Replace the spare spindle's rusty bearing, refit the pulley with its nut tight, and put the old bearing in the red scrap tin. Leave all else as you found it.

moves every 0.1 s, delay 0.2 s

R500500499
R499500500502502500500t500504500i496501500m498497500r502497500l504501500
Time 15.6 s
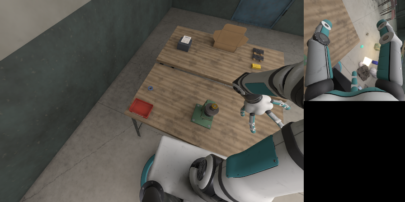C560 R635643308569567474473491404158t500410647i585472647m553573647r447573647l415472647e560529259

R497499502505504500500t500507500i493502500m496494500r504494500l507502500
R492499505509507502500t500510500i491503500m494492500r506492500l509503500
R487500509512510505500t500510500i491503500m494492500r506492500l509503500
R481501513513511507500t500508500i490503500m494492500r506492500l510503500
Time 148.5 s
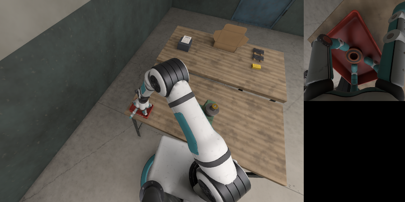C560 R478728360486599507590516459053t500466635i611464631m520528634r480528635l391465633e513578312

R500458498505500501500t500495505m503504506r497504505
R501451498510500502500t500494508m504506510r496506509
R501451498513501502500t500492509m505507509r495507509
R500456497513501503500t500491506m506508506r494508506
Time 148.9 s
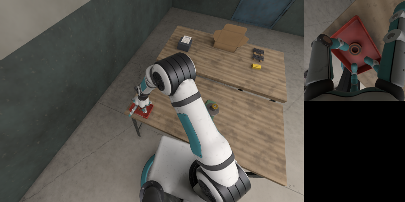C560 R478713360484598512589519459059t500463639i611464630m522530639r478530639l391465633e517563303

R500467498509500502500t500490503m506509503r494509503
R501477499506500501500t500492501
R501489499t500494500
R501496499
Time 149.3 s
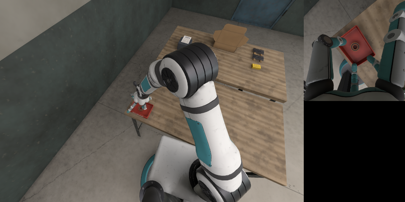C560 R478697360482595527588528462080t500453646i612464630m528539646r472539646l391465633e520553296

hold
hold
hold
hold
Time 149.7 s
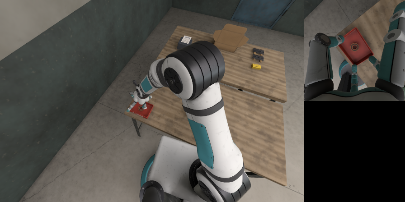C560 R478695360481594529588529463089t500447646i612464630m531543647r469543647l391465633e521551294

hold
hold
hold
hold
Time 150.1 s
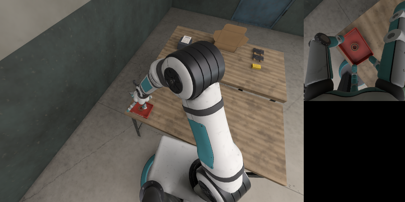C560 R478695360481594529588529463090t500447646i612464630m531543647r469543647l391465633e521551294

hold
hold
hold
hold
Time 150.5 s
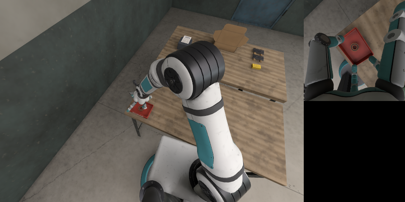C560 R478695360481594529588529463090t500447646i612464630m531543647r469543647l391465633e521551294

done
